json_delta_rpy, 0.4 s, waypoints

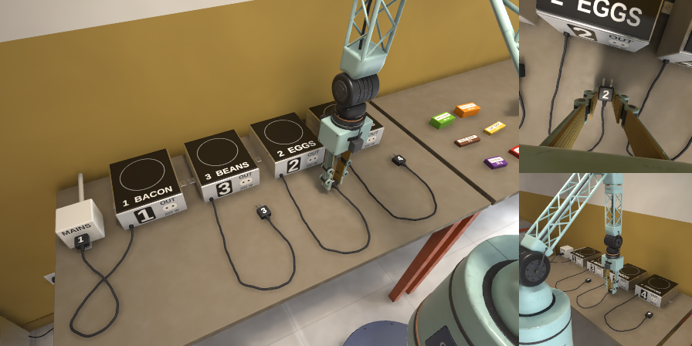R 69 -548 54, 0 -1 -100, -99 -11 0, 34. Base. Camera 549 -22 798, -27 -64 -72, -91 40 -2

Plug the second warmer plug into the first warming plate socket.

{"arm": {"position": {"x": 145.6, "y": 31.9, "z": 49.3}, "rotation": {"roll": 0.3, "pitch": 0.2, "yaw": -2.3}, "grip": 0.00}, "base": {"forward": 0.0, "left": -0.1, "turn_left": 0.0}}
